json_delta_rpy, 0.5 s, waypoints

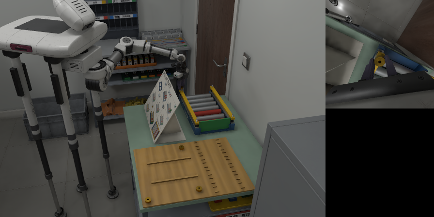R 604 461 121, 0 1 -100, 33 94 1, 28. Base. Camera 1137 -1371 1169, -29 79 -54, 94 33 -2

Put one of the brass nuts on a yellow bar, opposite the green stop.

{"arm": {"position": {"x": 0.0, "y": 0.1, "z": -8.5}, "rotation": {"roll": -0.3, "pitch": 0.0, "yaw": -1.0}, "grip": 0.17}, "base": {"forward": 0.3, "left": -0.3, "turn_left": 0.0}}
